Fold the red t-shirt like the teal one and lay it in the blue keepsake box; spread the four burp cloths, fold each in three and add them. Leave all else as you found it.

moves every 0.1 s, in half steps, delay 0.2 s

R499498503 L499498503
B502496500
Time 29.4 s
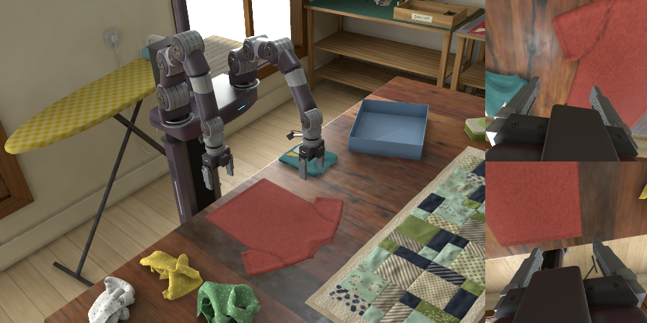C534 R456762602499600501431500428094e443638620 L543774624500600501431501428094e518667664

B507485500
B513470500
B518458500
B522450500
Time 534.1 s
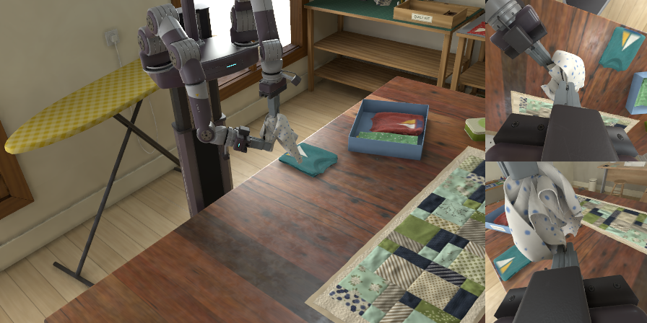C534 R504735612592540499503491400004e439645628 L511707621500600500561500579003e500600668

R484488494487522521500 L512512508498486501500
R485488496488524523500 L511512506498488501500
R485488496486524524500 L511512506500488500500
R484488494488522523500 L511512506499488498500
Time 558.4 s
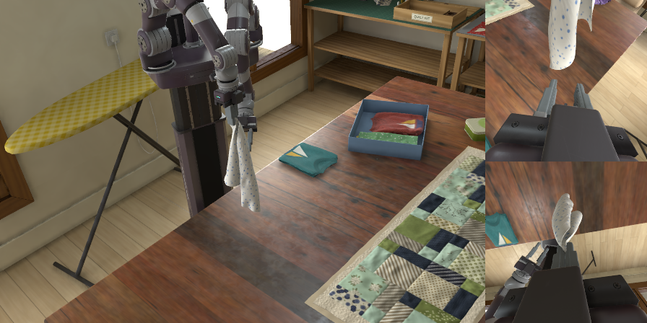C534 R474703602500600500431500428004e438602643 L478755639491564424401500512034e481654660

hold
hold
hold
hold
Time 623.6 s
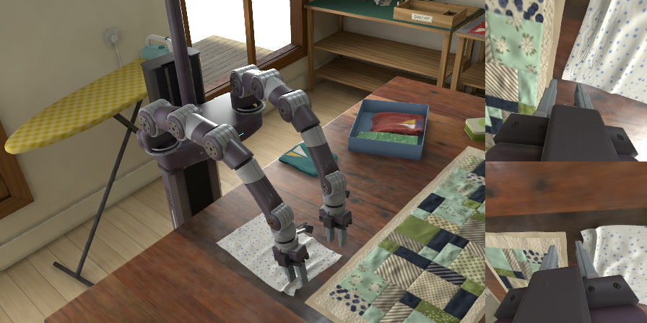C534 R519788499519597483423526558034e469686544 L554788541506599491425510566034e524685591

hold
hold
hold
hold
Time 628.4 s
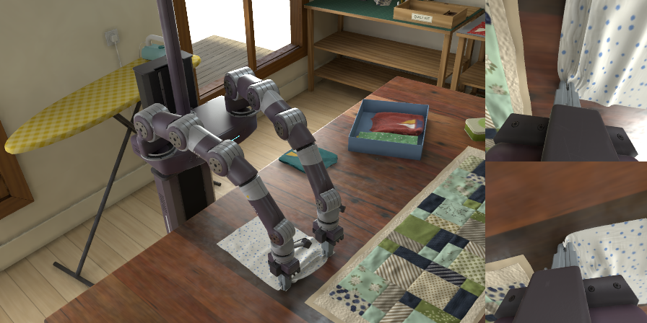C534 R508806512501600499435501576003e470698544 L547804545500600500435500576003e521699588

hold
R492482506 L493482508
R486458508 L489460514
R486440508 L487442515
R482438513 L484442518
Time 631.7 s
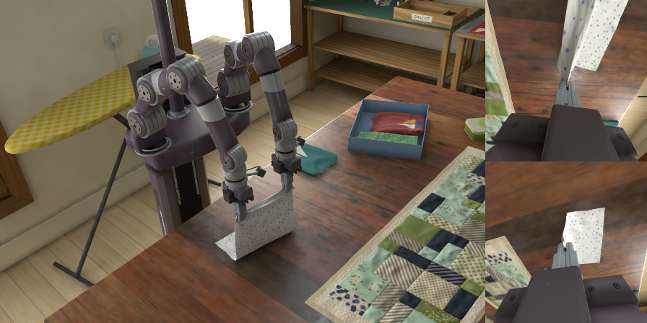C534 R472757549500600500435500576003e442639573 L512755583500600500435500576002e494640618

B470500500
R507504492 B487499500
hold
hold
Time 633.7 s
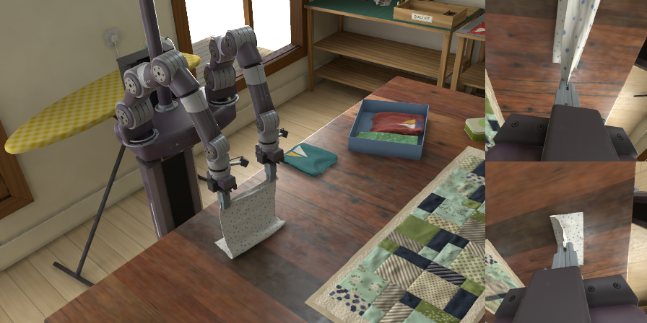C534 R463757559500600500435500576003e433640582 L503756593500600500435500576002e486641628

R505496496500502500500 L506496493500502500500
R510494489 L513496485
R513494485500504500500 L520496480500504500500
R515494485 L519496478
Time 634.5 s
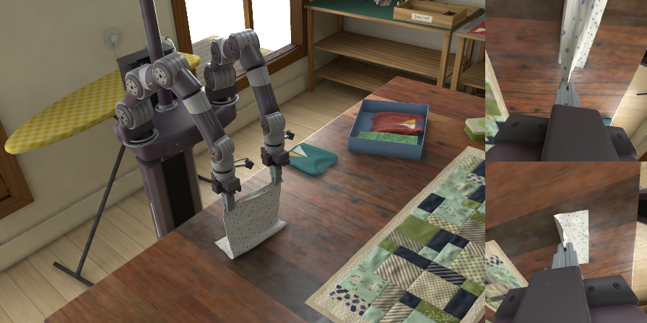C534 R468756554500600500438500578003e435642580 L509755587500600500438500578002e488644626

R514498478500504500500 L521498473499504498500
R517500475 L522500470499504498500
R519500474500504500500 L523500468
R519500474 L523500468500502500500
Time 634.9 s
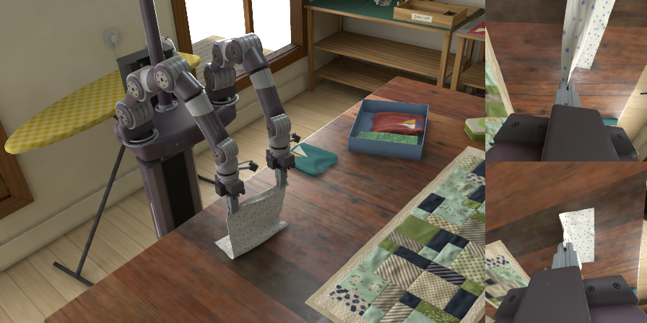C534 R471756549500600500440500580003e436645578 L513755581500600500440500580002e490648623

R514500478497504499500 L516500473500504500500
R507500486 L510500483
R499498498 L501498497497502499500
R492498510500500500500 L493500510
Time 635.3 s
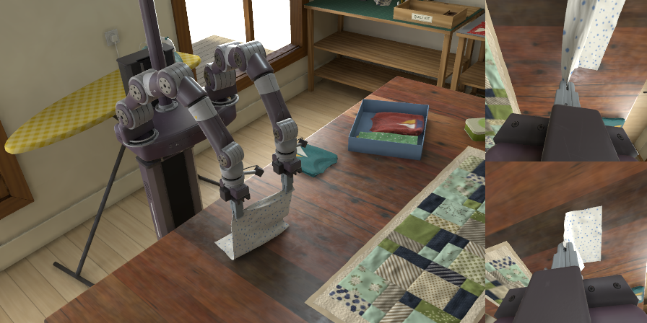C534 R474756544500600500441500581003e437648576 L517755575500600501441499581002e492652620

R486498522 L486500522
R481498526 L481498526
R480500529 L478498530
R480500529 L478498530
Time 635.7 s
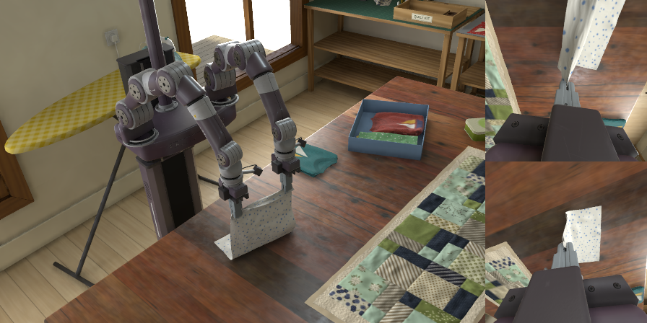C534 R472756547500600500441500581003e436646577 L515755578500600499441500581002e491650622

R480500529 L480500529
R479500527 L482500528
R481502526 L484500527
R481502526 L482502528
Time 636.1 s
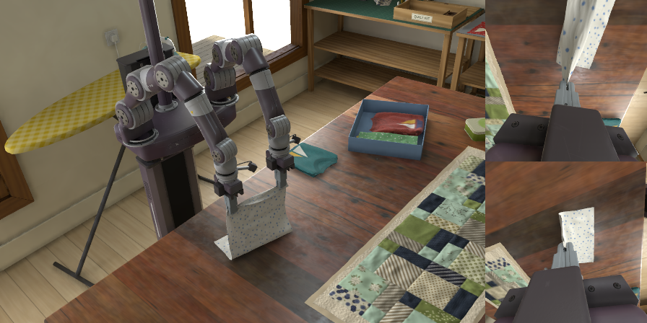C534 R468757553500600500441500581003e435643580 L511755583500600499441500581002e489646624

R482504528 L481504526
R481504526 L481502526
R486502517 L487502519
hold
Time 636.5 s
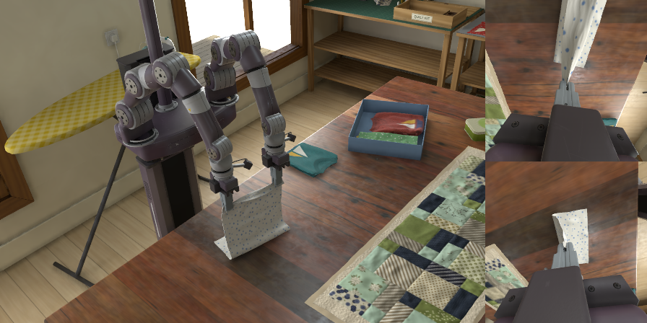C534 R464758558500600500441500581003e434641582 L507756589500600500441500581002e488644626

R499498503
hold
hold
hold
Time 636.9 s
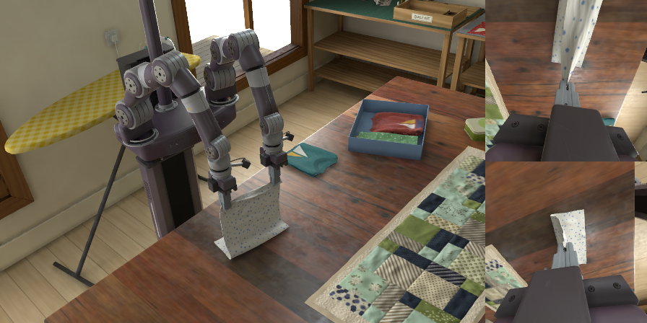C534 R464758559500600500441500581003e434641582 L506757589500600500441500581002e487644626

hold
hold
hold
hold
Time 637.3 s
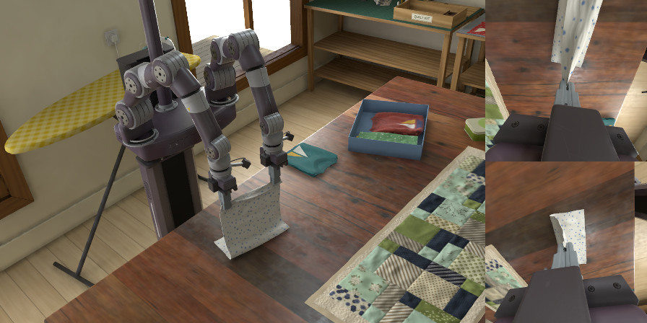C534 R464758559500600500441500581003e434641582 L506757589500600500441500581002e487644626

hold
hold
hold
R487512515500502500500 L490512511500502500500
R477528526 L480526524
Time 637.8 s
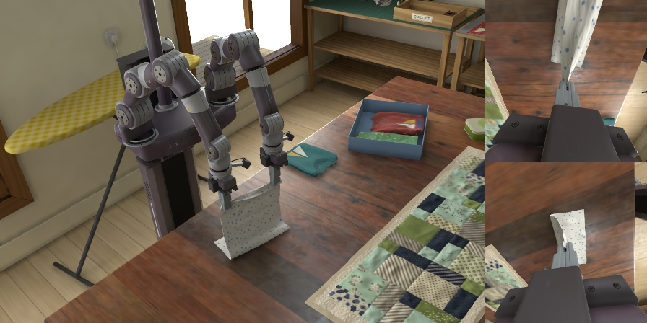C534 R464758559500600500441500581003e434641582 L506757589500600500441500581002e487644626

R472534530500502500500 L474534529500502500500
R472534530500502500500 L476532529500502500500
R474532529 L478532530500504500500
R476534530500502500500 L480534529
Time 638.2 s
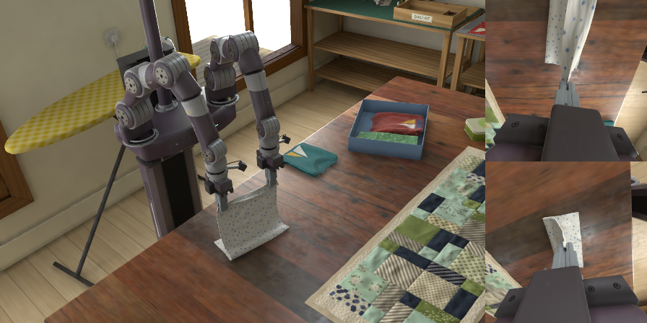C534 R459764564500600500443500582003e435643582 L502763594500600500443500582002e487646625

R478532530 L480532529
R479532527 L481532526
R481530526 L481530526
R483530525 L483530525
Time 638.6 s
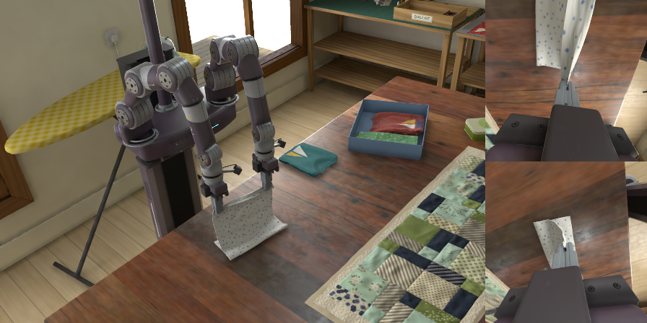C534 R454771570500600500443500582003e437647582 L498770600499600500444500583002e487649624

R481532526 L484532527
R482536528 L484534527
R482538528 L481538531
R480540529e527534492 L481540531e498518495
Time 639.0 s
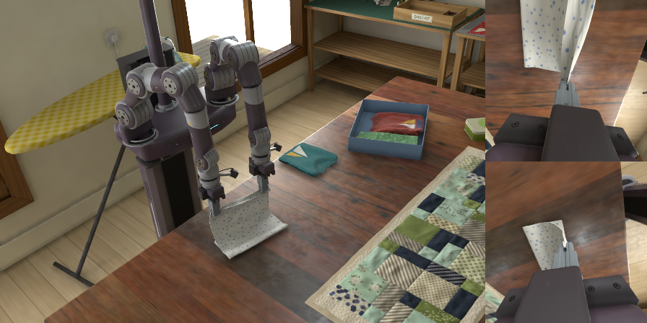C534 R451778575500600500443500582003e439650582 L495777604499600500444500583002e487652622

R480542529 L481542531499500498500
R482542528 L482542528
R485540524e508524503 L483540525e502536479
R484536523 L486536522500500500500e506532475
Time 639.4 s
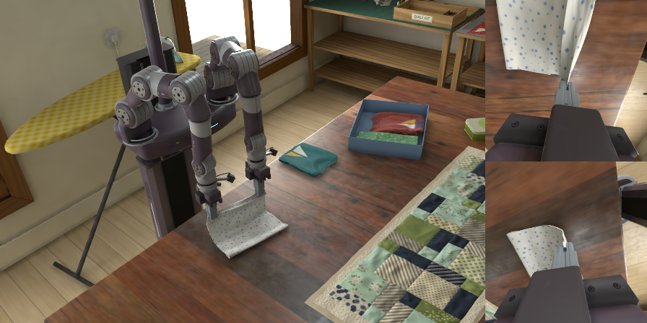C534 R447788581500600500443500582003e445660582 L490787611500600500444500583002e486661620

R487534519e516538497 L485534520e504520485
R489530516 L488530516e500530491
R493518510 L494518511e500520496
L498506505e502508499
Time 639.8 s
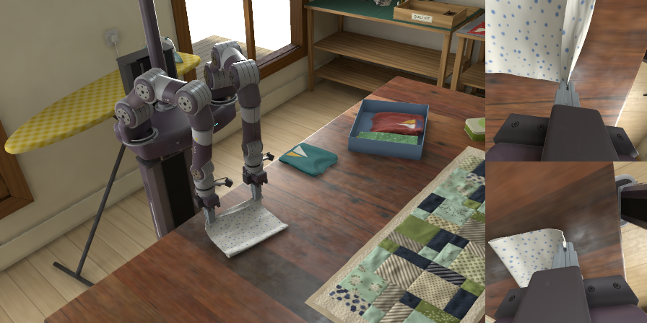C534 R444795585500600500443500582003e448668582 L488794614500600500444500583002e487667616

Le500500500
hold
R500496500499500498500 L500496500
R505482491497500493500 L505482491494500496500
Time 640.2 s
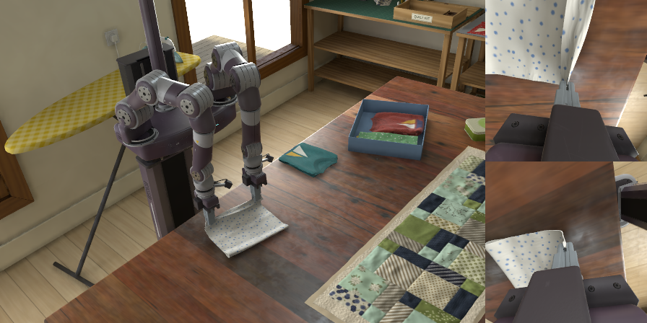C534 R444796585500600500443500582003e448669583 L488795615500600500444500583002e487668616

R510468483492502488500 L512466484486500493500
R514464476489502485500 L516464477483500492500
R515470476488500483500 L517470475481500493500
R520478471488500483500 L520478471481500491500
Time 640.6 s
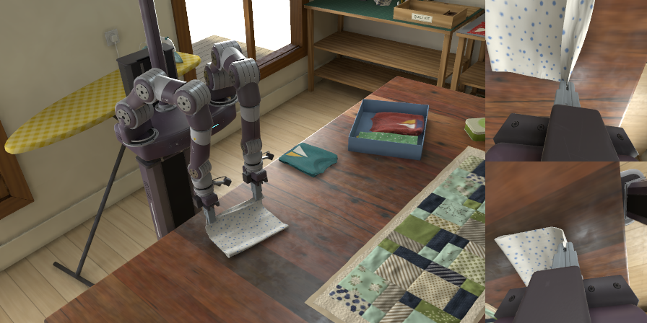C534 R446791582507600495444508583003e446664582 L490790612503600492444508582002e487664618

R521484469486500484500 L521482469480500489500
R522488466486500484500 L523488468480500489500
R521492464486500482500 L525492467480500489500
R523498463486500482500 L524498465480500489500
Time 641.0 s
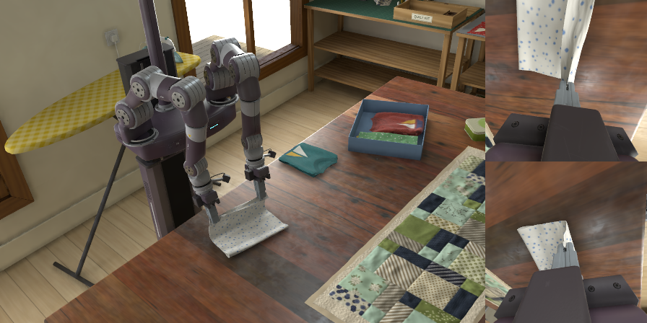C534 R451788575519597487446522581003e443662581 L494786605510597478445523580002e487661620

R522504466484500483500 L524504465480500489500
R522508466484500483500 L524508465480500489500
R522512466485502485500 L523512468482500488500
R519516469488502488500 L520516471485500491500
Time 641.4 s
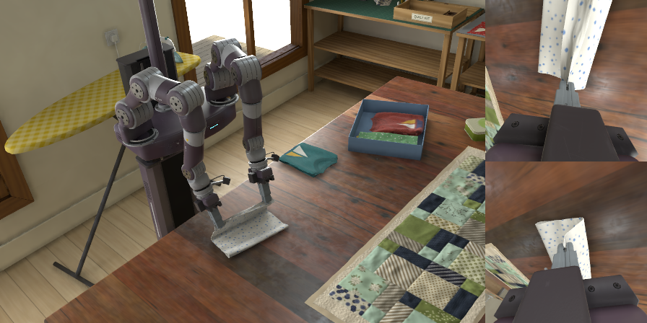C534 R456788568531592477449537578003e442666578 L499787597516592465447538576002e489665620

R516518473489500490500 L519518474486500493500
R515520476491500491500 L516520477489500494500
R513520479493500494500 L513520481
R510522483 L512522484497500497500
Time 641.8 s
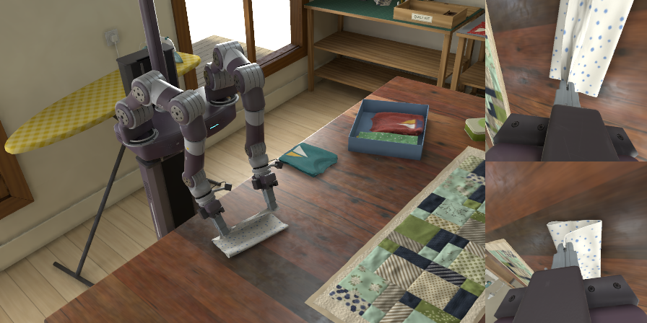C534 R460792562538587470453546575003e442672575 L504791591521587456449548572002e490672618

R508522488 L510522489
R505522491 L506522493
R502522495501502502500 L504522494502498499500
R501520497505502506500 L503520497508498503500
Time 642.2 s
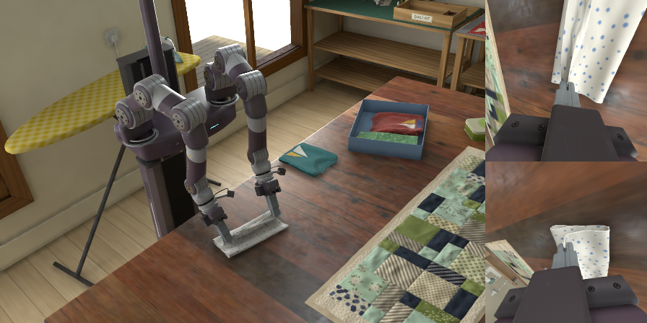C534 R462797558539587469453548574003e443678574 L506796588522586455450550571002e491677617

R501516497508500512500 L502516499514500507500
R501512497511500515500 L502512499517500508500
R500510500514500516500 L502510499517500508500
R499508498514500516500 L500506500519500509500
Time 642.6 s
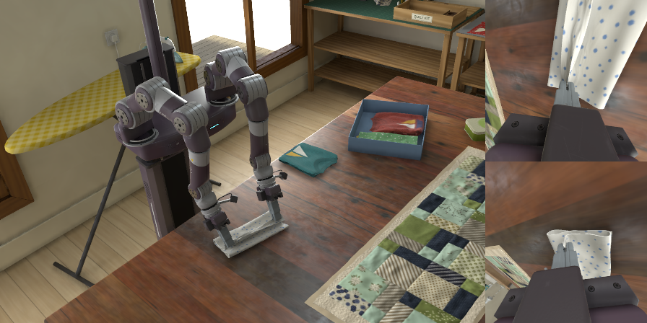C534 R463801558534590472451542576003e444679573 L506800587519590461448543574002e492679616

R497506499514500518500 L498504501522500510500
R496504502515500519500 L498506501523500512500
R498502501515500519500 L499506503523500512500
R501504502515500519500 L499504503522500510500
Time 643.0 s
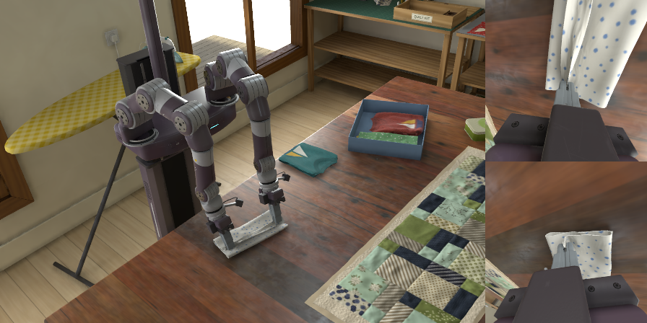C534 R463803557521596483446526580003e445678572 L506802587512596476445526579002e492679614

R499504503515500519500 L499506503522500510500
R498506501516500521500 L500506500525500511500
R498506501519500522510 L500504500525500513512
R502502495513500514500 L501502497517500510500
